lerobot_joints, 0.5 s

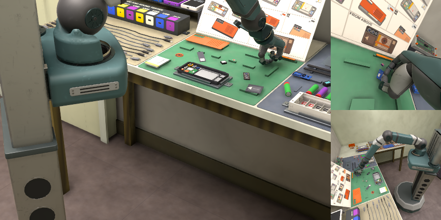R joints -20 67 73 0 13, 718 269 2, 1 15 -99, 98 17 3, 0, tips 17 36 106, 19 54 108, 7 44 66. Torso joints 694. Base. Camera -100 -1131 767, 26 82 -51, 95 -30 0
{"j1.pos": -20.4, "j2.pos": 67.5, "j3.pos": 72.7, "j4.pos": 0.1, "j5.pos": 13.2, "grip.pos": 0, "thumb_x.pos": 17.4, "thumb_y.pos": 35.5, "thumb_z.pos": 106.2, "index_x.pos": 18.7, "index_y.pos": 54.2, "index_z.pos": 108.2, "middle_x.pos": 6.5, "middle_y.pos": 44.4, "middle_z.pos": 66.4, "t1.pos": 694.1, "forward.pos": 0.0, "left.pos": 0.0, "turn_left.pos": 0.0}

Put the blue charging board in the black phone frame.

{"j1.pos": -20.6, "j2.pos": 64.7, "j3.pos": 75.7, "j4.pos": 0.0, "j5.pos": 13.1, "grip.pos": 0, "thumb_x.pos": 17.6, "thumb_y.pos": 37.7, "thumb_z.pos": 105.2, "index_x.pos": 19.7, "index_y.pos": 50.9, "index_z.pos": 106.0, "middle_x.pos": 6.5, "middle_y.pos": 44.4, "middle_z.pos": 66.7, "t1.pos": 694.2, "forward.pos": 0.0, "left.pos": 0.0, "turn_left.pos": 0.0}
